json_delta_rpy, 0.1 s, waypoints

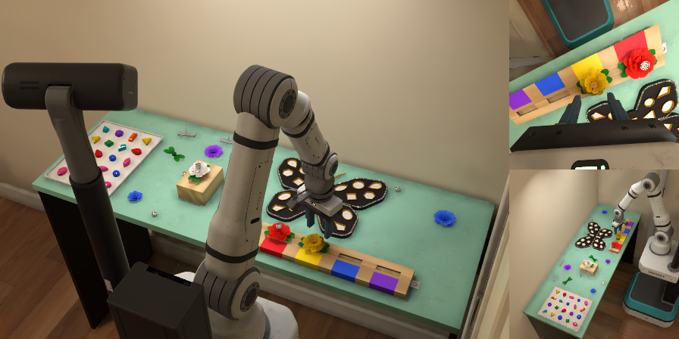R 429 -58 82, 1 -1 -100, 33 94 0, 49. Base. Camera -612 -449 1267, 66 36 -66, 44 -90 -5

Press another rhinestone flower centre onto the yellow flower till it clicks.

{"arm": {"position": {"x": 132.1, "y": -56.5, "z": -1.0}, "rotation": {"roll": -0.8, "pitch": -1.6, "yaw": 4.8}, "grip": 0.24}, "base": {"forward": 0.2, "left": 0.0, "turn_left": 0.0}}
